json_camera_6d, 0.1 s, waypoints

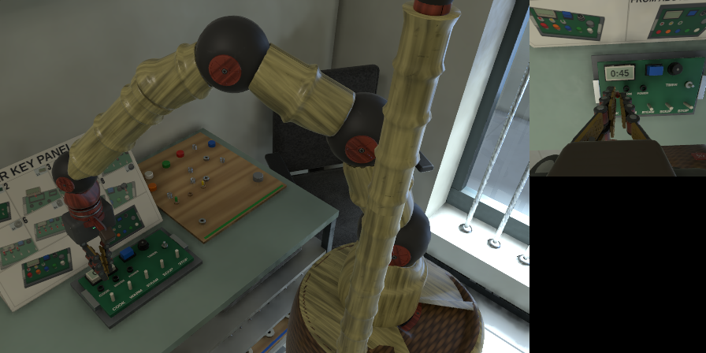R -365 206 1093, -2 78 63, 69 -45 57, 7. Base. Camera 946, 2 -78 -63
{"arm": {"position": [-0.365, 0.206, 1.093], "rotation": [-0.720, -0.448, 0.530, 0.693, -0.446, 0.566], "gripper": 0.007}, "base": [0.000, 0.000, 0.000]}

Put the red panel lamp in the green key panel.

{"arm": {"position": [-0.375, 0.223, 1.087], "rotation": [-0.726, -0.446, 0.523, 0.687, -0.447, 0.573], "gripper": 0.007}, "base": [0.000, 0.000, 0.000]}
